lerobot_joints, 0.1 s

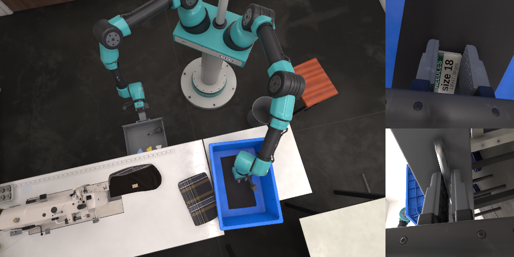R joints 24 69 91 116 57 91, 686 -206 25, 79 58 -21, -17 -12 -98, 8. L joints 20 56 63 136 -36 45, 786 457 141, 33 25 -91, 61 -80 0, 27. Camera 882 216 1323, -20 -9 -98, -40 92 0
{"right_j1.pos": 23.9, "right_j2.pos": 69.4, "right_j3.pos": 91.4, "right_j4.pos": 116.3, "right_j5.pos": 57.0, "right_j6.pos": 91.0, "right_grip.pos": 8, "left_j1.pos": 19.8, "left_j2.pos": 56.5, "left_j3.pos": 63.1, "left_j4.pos": 136.1, "left_j5.pos": -35.9, "left_j6.pos": 44.6, "left_grip.pos": 29}

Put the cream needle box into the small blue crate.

{"right_j1.pos": 24.0, "right_j2.pos": 69.5, "right_j3.pos": 91.3, "right_j4.pos": 116.5, "right_j5.pos": 56.9, "right_j6.pos": 90.9, "right_grip.pos": 1, "left_j1.pos": 20.3, "left_j2.pos": 58.0, "left_j3.pos": 62.1, "left_j4.pos": 135.8, "left_j5.pos": -35.2, "left_j6.pos": 44.8, "left_grip.pos": 0}
